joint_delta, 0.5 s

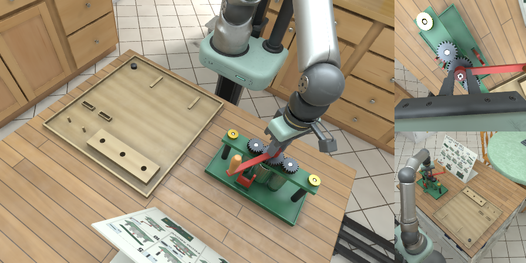R joints -41 32 -3 84 1 64 -23, 490 358 179, 1 -1 -100, 87 -49 1, 23. Torso joints 536. Base. Camera 924 331 718, -54 -25 -81, -54 84 10

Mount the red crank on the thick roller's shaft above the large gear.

R498500498500500500507511 B500500500
